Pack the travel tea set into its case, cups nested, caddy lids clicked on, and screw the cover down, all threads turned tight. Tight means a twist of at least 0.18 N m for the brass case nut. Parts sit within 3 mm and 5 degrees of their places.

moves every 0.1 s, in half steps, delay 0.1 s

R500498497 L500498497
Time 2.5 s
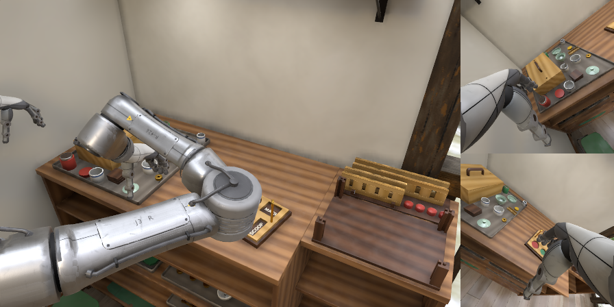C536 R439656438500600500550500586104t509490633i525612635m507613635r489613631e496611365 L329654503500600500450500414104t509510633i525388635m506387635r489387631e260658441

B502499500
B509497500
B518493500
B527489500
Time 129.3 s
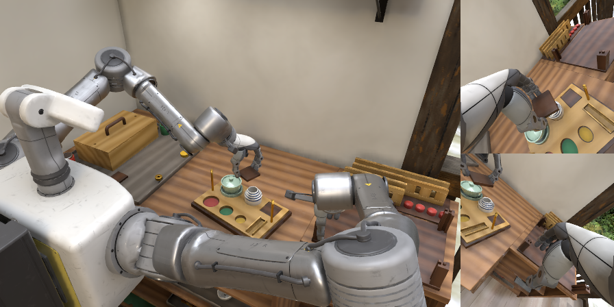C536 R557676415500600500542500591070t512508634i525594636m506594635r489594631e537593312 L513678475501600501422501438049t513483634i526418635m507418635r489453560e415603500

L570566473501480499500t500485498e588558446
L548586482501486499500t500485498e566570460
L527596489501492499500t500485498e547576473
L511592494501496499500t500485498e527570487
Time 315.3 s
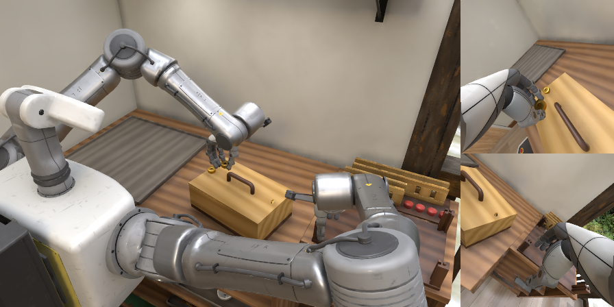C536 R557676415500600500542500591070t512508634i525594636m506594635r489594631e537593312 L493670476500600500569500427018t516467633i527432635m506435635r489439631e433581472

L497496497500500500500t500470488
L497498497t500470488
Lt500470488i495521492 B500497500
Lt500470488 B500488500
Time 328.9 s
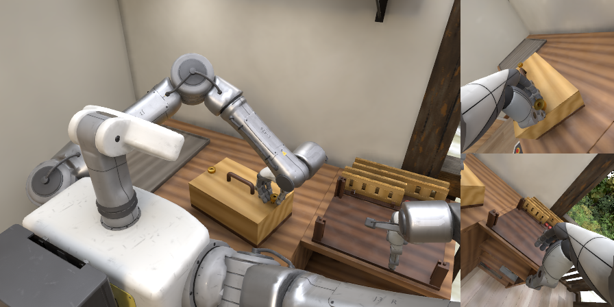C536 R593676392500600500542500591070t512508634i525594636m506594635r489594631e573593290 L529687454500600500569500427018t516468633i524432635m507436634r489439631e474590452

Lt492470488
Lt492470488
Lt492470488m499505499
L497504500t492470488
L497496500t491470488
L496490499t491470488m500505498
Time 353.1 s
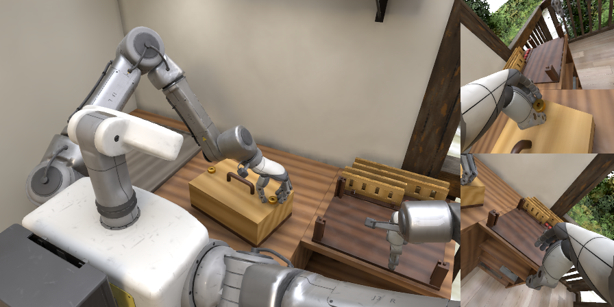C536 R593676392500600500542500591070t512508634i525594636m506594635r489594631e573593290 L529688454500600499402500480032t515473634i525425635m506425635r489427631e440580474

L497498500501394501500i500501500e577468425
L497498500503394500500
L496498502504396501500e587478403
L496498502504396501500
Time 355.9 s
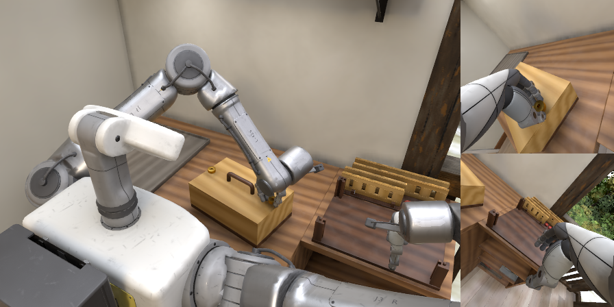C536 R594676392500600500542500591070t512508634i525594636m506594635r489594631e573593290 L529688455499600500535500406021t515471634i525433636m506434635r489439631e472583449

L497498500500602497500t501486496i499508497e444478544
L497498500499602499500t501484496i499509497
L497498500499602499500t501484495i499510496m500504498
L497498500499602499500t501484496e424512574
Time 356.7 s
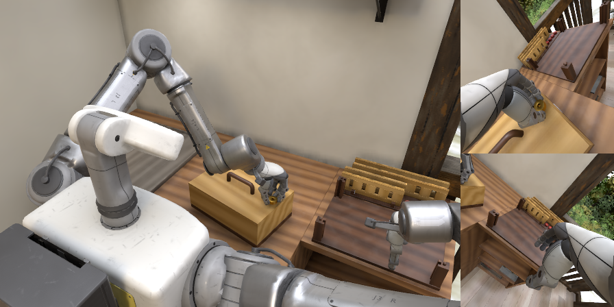C536 R593676393500600500542500591070t512508634i525594636m506594635r489594631e573593290 L529688455499600501410500457020t515469634i525432636m506434635r489439631e445581472

L497498500497602500500t500486496
L497498500497602500500t500486496
L496498499497602500500t500487496i498513496
L496498499499602499500t500487496e539508485
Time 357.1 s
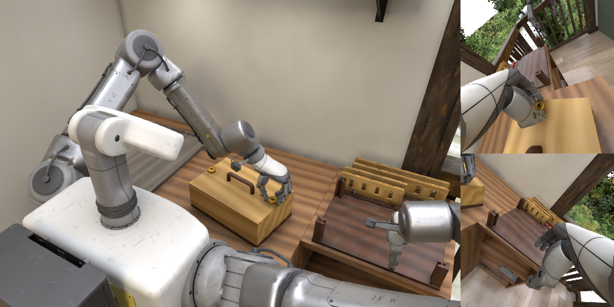C536 R594676392500600500542500591070t512508634i525594636m506594635r489594631e573593290 L529688454499600501404499529020t515469634i525432636m506433635r489439631e439583476

L496498502497602500500t500487496
L496498502499602501500t500485496i499511496
L496498502499592501500t500486496i499512496e551554502
L496498502499556501500t499486497
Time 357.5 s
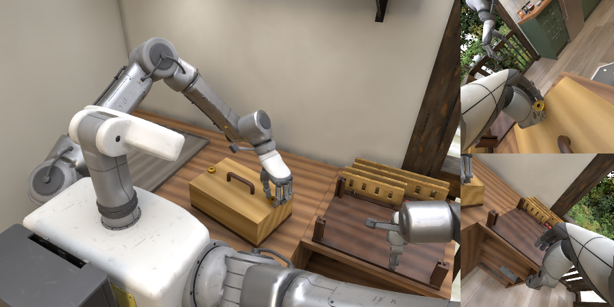C536 R594676392500600500542500591070t512508634i525594636m506594635r489594631e573593290 L529688454500600501448500586020t515469633i525433636m506433635r489439631e448586473

L494498503499520501500t500486496
Lt499486496
Lt499487496
Lt499491498i499508498m500505499
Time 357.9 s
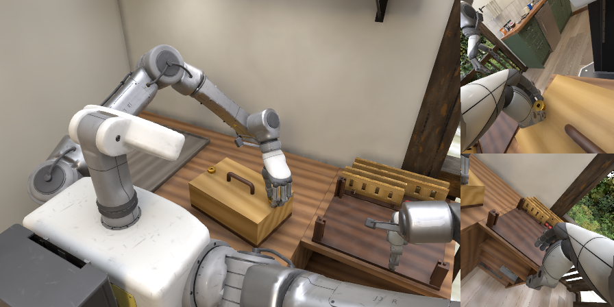C536 R594676392500600500542500591070t512508634i525594636m506594635r489594631e573593290 L529688454500600500464500593020t515469634i525433636m506433635r489439631e451591474

Lt500497499i500502499m500501499
L496498502500490500500t500501500i500499500m500499500
L497498500500454500500r500499500
L497498500500418500500t500501500r500498500
L497496500501398499500t500501500i500499500m500500499
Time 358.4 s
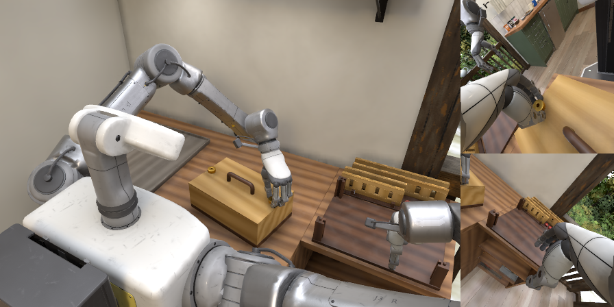C536 R594676392500600500542500591070t512508634i525594636m506594635r489594631e573593290 L529689454499600500452500588023t515470634i526431636m506431636r489439631e449590475

L499496501501394499500t499504500i500497500m500498499r500496500
L499496501501394499500i500496500m500498499
L499498501500396500500t500502500i500497500
L497498500500396500500t500499500i499498499m500498500r500497500
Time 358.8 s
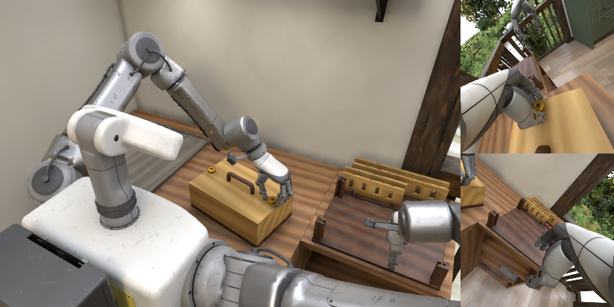C536 R593676392500600500542500591070t512508634i525594636m506594635r489594631e573593290 L529688454500600500406500534028t515473634i526428636m506428635r489435631e439583477

L497498500503394500500r500494500e530480471
L496498502503394500500r500492500
L497498500503396500500e571470438
L496498502503396500500
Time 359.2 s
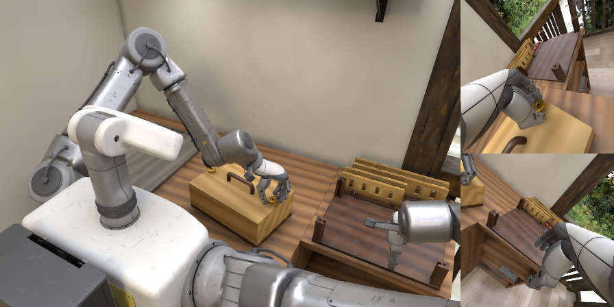C536 R593676392500600500542500591070t512508634i525594636m506594635r489594631e573593290 L529689454500600499407499462030t515472634i525426635m506427635r489429631e443580472

L496498502504394501500e587472412
L494498503503394503500
L496498502503396503500e580494413
L494498500503396503500
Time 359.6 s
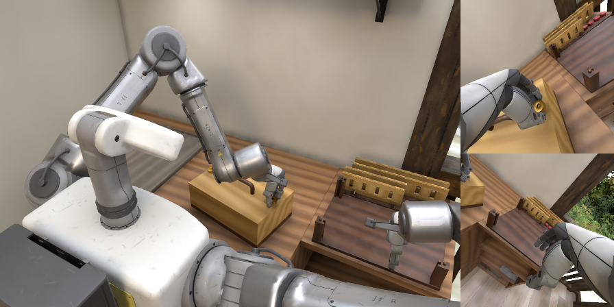C536 R594676392500600500542500591070t512508634i525594636m506594635r489594631e573593290 L529688455501600498457499410030t515472634i525426635m506427635r489426631e459575457

L494498500504394501500e565530449
L493498499503394503500e553552482
L491498497502404504500e541560503
L491498497500442503500e524542507
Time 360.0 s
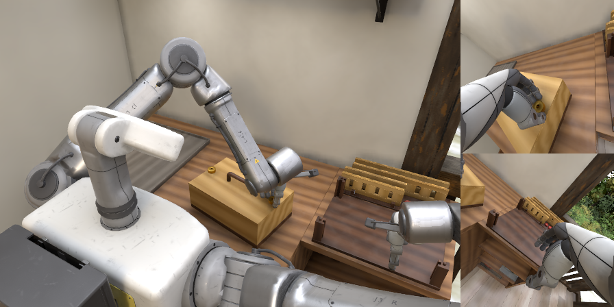C536 R594676392500600500542500591070t512508634i525594636m506594635r489594631e573593290 L529688455501600499530499404030t515472634i525426635m506426635r489426631e471580447

L493498499501478501500e513520501
hold
L494498497
Li500501500m500501500r500502500
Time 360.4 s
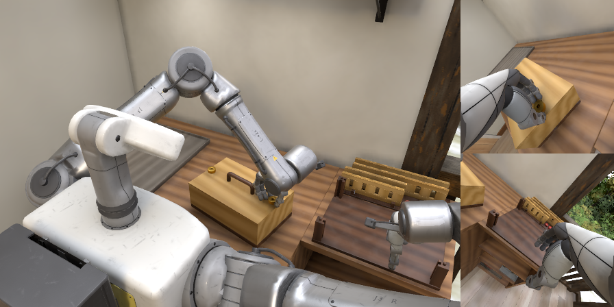C536 R593676392500600500542500591070t512508634i525594636m506594635r489594631e573593290 L529688455501600500553499415030t515472634i525426635m506426635r489426631e473584448

Lt501496500i500504500m500504500r500505500
Lr500505500
Lt500500501i500504500m500504500r500505500
Lt500502500i500504500m500504500r500505500
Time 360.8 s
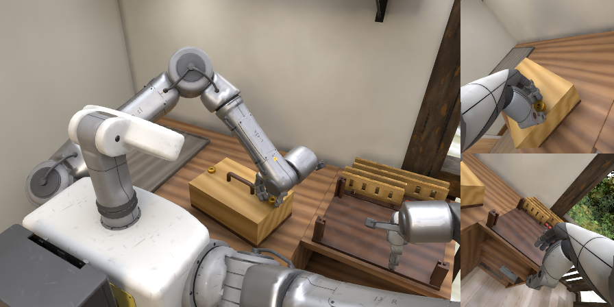C536 R594676392500600500542500591070t512508634i525594636m506594635r489594631e573593290 L529689454500600500553500415025t515471634i525429635m506430635r489430631e473584448

Lm500504500r500505500
Li500499500m500504500r500505500
Lm500505500r500505500
Lt500494499i500503499m500501499r500502500
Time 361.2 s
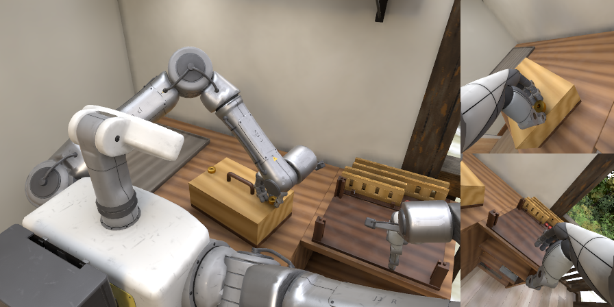C536 R593676392500600500542500591070t512508634i525594636m506594635r489594631e573593290 L529688455500600500553500415024t515473634i525432635m506434635r489436631e473584448

Lt501485497i499508498m500503498
L499498499500508500500t501487497
L497498500500544500500t501487497i499507498m500504498
L497498500500580500500t501485496i499509498m500505498
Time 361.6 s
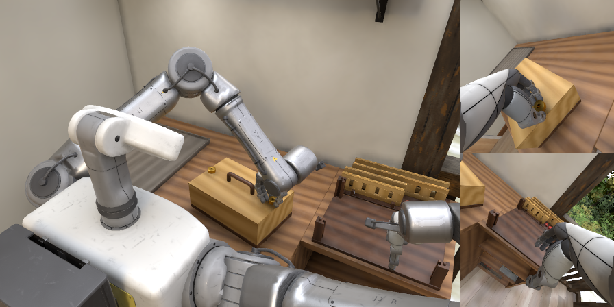C536 R594676392500600500542500591070t512508634i525594636m506594635r489594631e573593290 L529688454500600500551500414021t515470634i525432635m506434635r489438631e473584448

L496498502500598500500t501482495i499510497m500506498
L497498500499602499500t501480494i499511497e444478544
L497498500499602499500t502477492i498513495m500507497
L497498500499602499500t502474491i498514495m500508497
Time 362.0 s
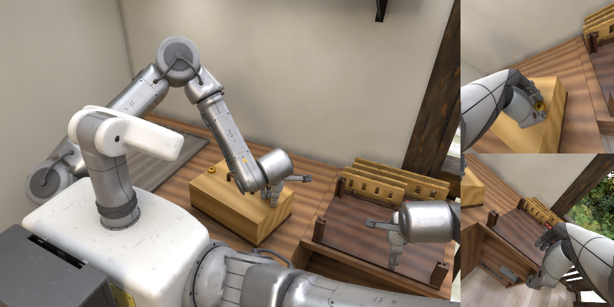C536 R593676392500600500542500591070t512508634i525594636m506594635r489594631e573593290 L529689455499600500490500401020t515470634i525433635m506434635r489438631e464579455

L496498499499602499500t502475492e423512575
L496498499499602499500t502475492
L496498499499604499500t502476491e422524567
L496498499499604499500t501476492m499509496
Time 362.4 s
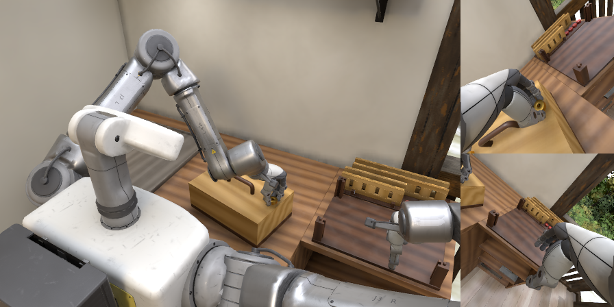C536 R593676393500600500542500591070t512508634i525594636m506594635r489594631e573593290 L529689454499600501426500433019t515468634i525433635m507434635r489438631e449580469

L496498499499602499500t501476492
L497498500497602500500t501477492
L497498500497602500500t501477492i497516494
L497498500497602500500t501477492
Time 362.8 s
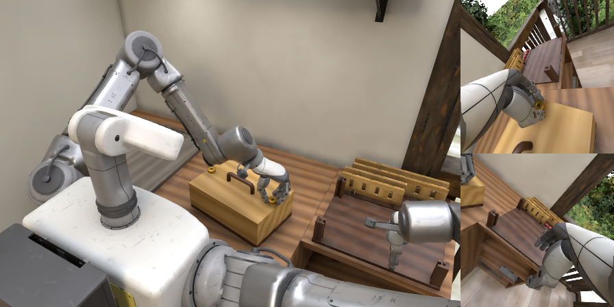C536 R593676393500600500542500591070t512508634i525594636m506594635r489594631e573593290 L529689454499600501400499501019t516468633i526432635m506434635r489438631e438584477

L497498500497602500500t501477492e542504482
L497496500497602500500t501477492
L496496502499602501500t501476491
L494496500499594501500t501476491e550554500
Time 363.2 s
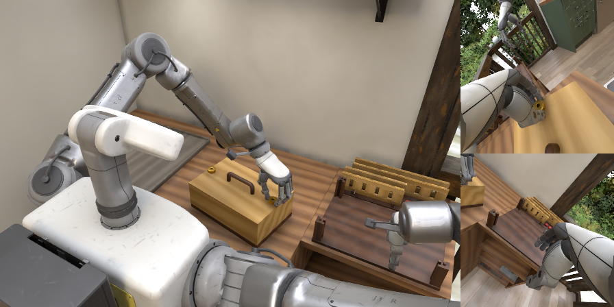C536 R594676392500600500542500591070t512508634i525594636m506594635r489594631e573593290 L529689454500600500427500568019t516468634i524433635m505434635r489438631e445584474

L494496500499558501500t501477491
Lt501476492
Lt500477492
Lt500478492
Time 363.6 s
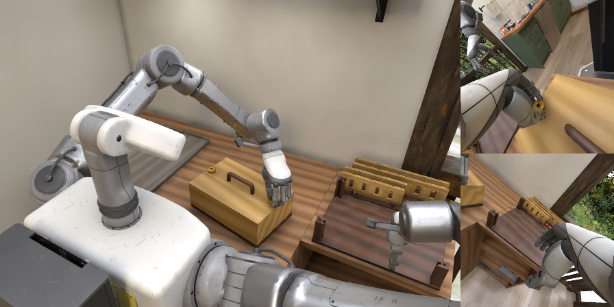C536 R594676392500600500542500591070t512508634i525594636m506594635r489594631e573593290 L529689454500600500464500593019t516468633i524432635m505433635r489438631e451591474

Lt500484495i499512496m501507497
L497498497t500495499i500503499m500502499
L496498496501490499500t500501500i500499500m500499500
L496496496501454499500r500499500
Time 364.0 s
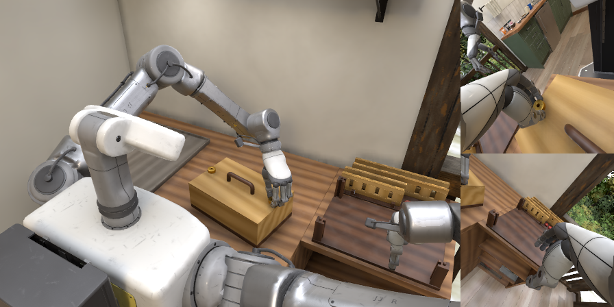C536 R594676392500600500542500591070t512508634i525594636m506594635r489594631e573593290 L529689454500600500464500593020t515468633i525432635m506433635r489438631e451591474

L497496497500416500500i500499500m500499500r500498500
L499496499500396500500t500500499i500499500m500499500r500498500
L499498499500394500500t500502500i500496500m500497500r500496500
L499498499501394499500t500503500i500497500r500496500
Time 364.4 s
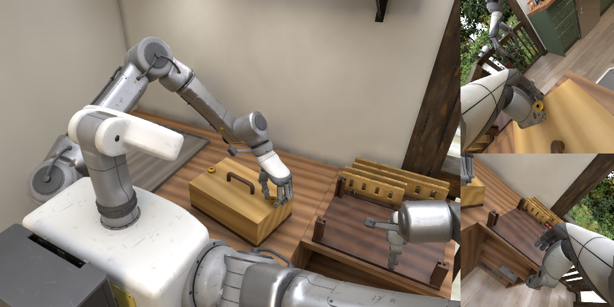C536 R593676392500600500542500591070t512508634i525594636m506594635r489594631e573593290 L529689454499600500424499565024t515470633i525430635m505430636r489436631e443586476

L499498501501394499500
L499498501501392499500t500501500m500497500r500497500
L496498502501402499500i500499500r500494500
L494498500503440500500m501499499r500493500
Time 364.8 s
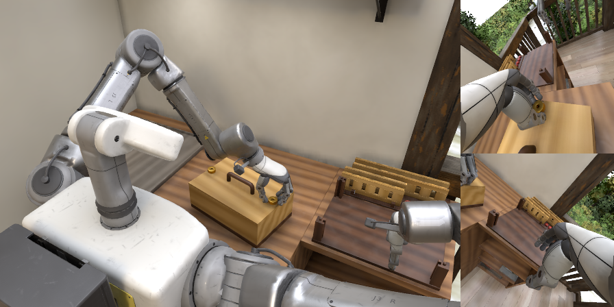C536 R593676392500600500542500591070t512508634i525594636m506594635r489594631e573593290 L529689454499600499400499496029t515473633i525428635m505427636r489432631e440582475

L494498500503476500500t500499501m501500500r500495500
hold
hold
Lt500499500i500501500m500502500r500502500
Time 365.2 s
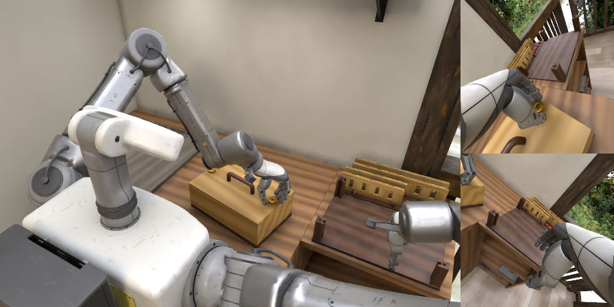C536 R594676392500600500542500591070t512508634i525594636m506594635r489594631e573593290 L529689454500600500405500470030t515473634i525427635m506426636r489426631e442581473

Lt501495500i500504500m500506500r500505500
Lr500505500
Lt501495500i500504500m500506500r500505500
L497498500t500501500i500504500m500501499r500505500
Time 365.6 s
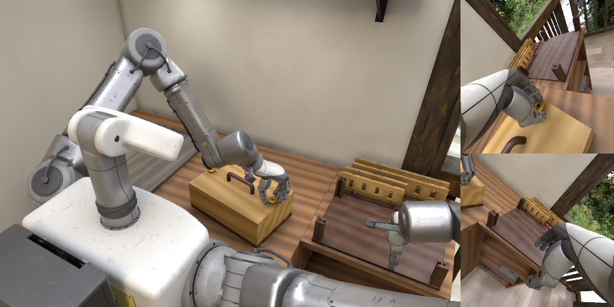C536 R593676392500600500542500591070t512508634i525594636m506594635r489594631e573593290 L529689454500600500405500470023t515469634i525430635m506430636r489430631e442581473

Li500502500r500505500
Lt502483495i499508497m500507497r500504500
Lt504468488i498515494m500511496
L496498499500504500500t503469488i498515494
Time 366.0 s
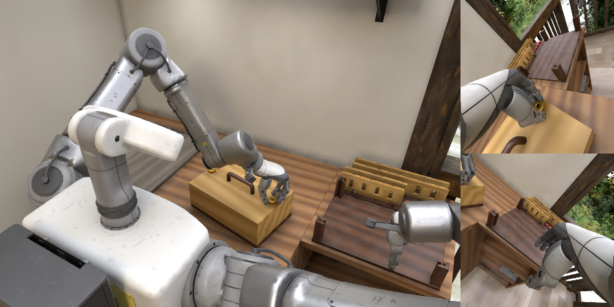C536 R594676392500600500542500591070t512508634i525594636m506594635r489594631e573593290 L529689454500600500405500470022t515469634i525432635m506431635r489435631e442581473

L497498500500516500500t503471489e497500503
L500496500500528500500t503472490m499511496
L500496500499534499500t502472490
L499498501499534499500t503470488i498516495
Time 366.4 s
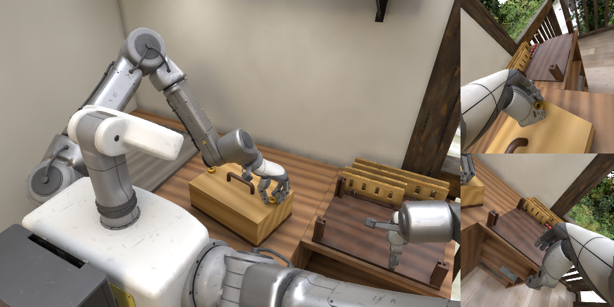C536 R593676392500600500542500591070t512508634i525594636m506594635r489594631e573593290 L529689454499600500402500480019t516467634i525432635m506432635r489436631e441581474

L499498501500534500500t504466485i498518493m500512495
L500496500500534500500t504462483i497520493m500513495
L500496500500534500500t504461481i496521491m500513494
L499496499500532500500t504461482
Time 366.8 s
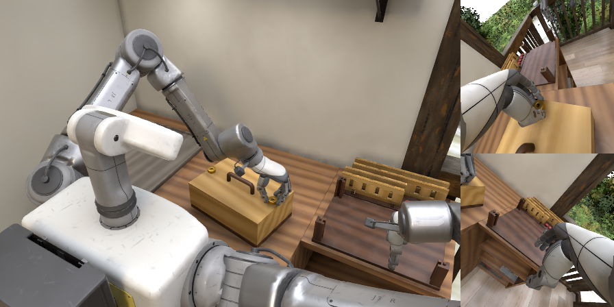C536 R593676392500600500542500591070t512508634i525594636m506594635r489594631e573593290 L529689454499600500400499504018t516467634i526433635m506432635r489436631e439582476

L500498500500520500500t504461481
Lt504461481
L499496501t504461482
Lt504461482
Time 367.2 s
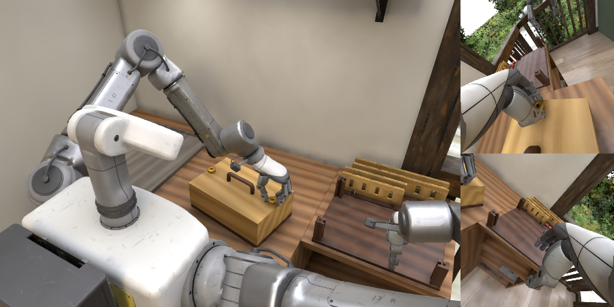C536 R593676392500600500542500591070t512508634i525594636m506594635r489594631e573593290 L529689454499600500402499519018t516467634i523432635m505432635r489436631e439582476

L500496500500502497500t503461482
L500496500500514497500t503461482
L500496500500528500500t503461482
L500498500500534500500t503461482
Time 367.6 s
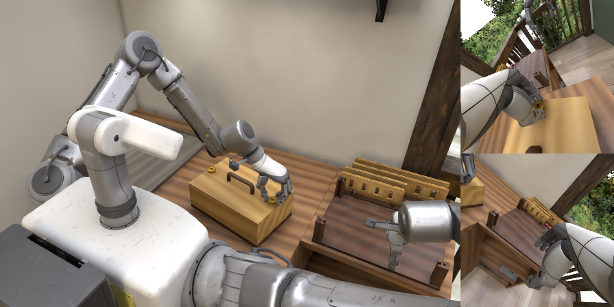C536 R593676392500600500542500591070t512508634i525594636m506594635r489594631e573593290 L529689454500600500403500526018t516467634i523432635m505432635r489436631e438583477

L500496500500532500500t503461482
L500496500500518500500t503461482
Lt503461482
Lt502461482
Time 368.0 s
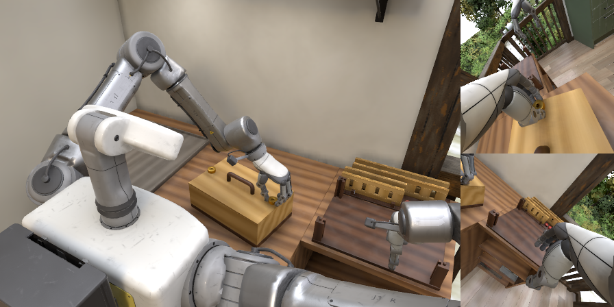C536 R593676392500600500542500591070t512508634i525594636m506594635r489594631e573593290 L529689454500600500409500542018t516467634i523432635m505432635r489436631e440583476

Lt502461482
L500496500500504500500t502461482
L500496500500516500500t502461482
L500496500501528499500t502462482
L499496499501534499500t502461482i499521492
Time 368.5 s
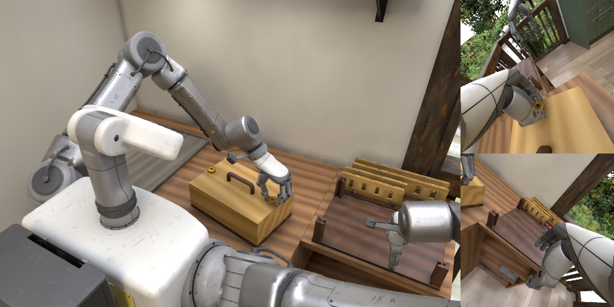C536 R593676392500600500542500591070t512508634i525594636m506594635r489594631e573593290 L529689454499600500413500549018t516467634i523432635m505432635r489436631e441583476

L499496499500532500500t501461482
Lt501462482m500514494
L500496497500506500500t501462482
Lt501462482
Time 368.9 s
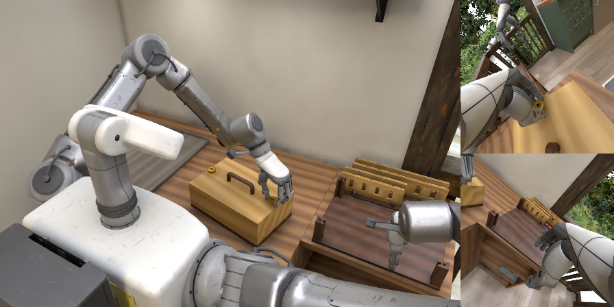C536 R594676392500600500542500591070t512508634i525594636m506594635r489594631e573593290 L529689454500600500423500563018t516467634i526433635m506432635r489436631e443584475

Lt501462482i496520492
L500496497500504500500t501462482
L500496497500516500500t501462482e509514503
L500496497500528500500t501462482m501514494
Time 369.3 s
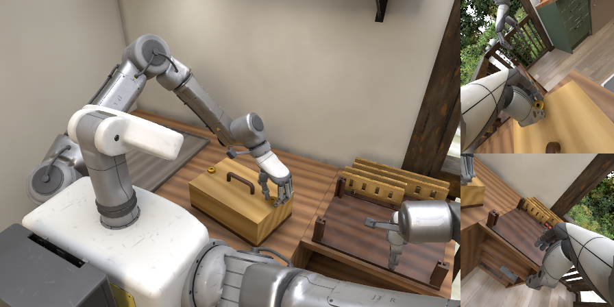C536 R593676392500600500542500591070t512508634i525594636m506594635r489594631e573593290 L529689454500600500424499565018t516467634i525432635m505432635r489436631e443585475

L500496497499534499500t501462482
L500496497499532499500t501462482
L500496497500518500500t500462482
Lt500462482
